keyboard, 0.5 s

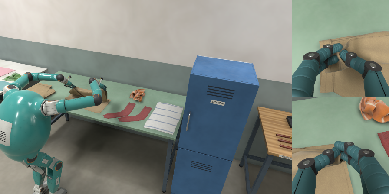R -370 1036 1901, 33 66 67, 90 0 -44, 0, tips 0 -7 144, 12 -3 145, -12 3 146. L -735 1112 2043, 28 75 60, 90 0 -43, 0, tips 0 6 144, 12 -4 147, -12 -10 142. Base. Camera 2030, 2 51 86, 100 -5 0

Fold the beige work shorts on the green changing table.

R> a5 f15 s15 i1 L> a2 f8 s4 i2 l1
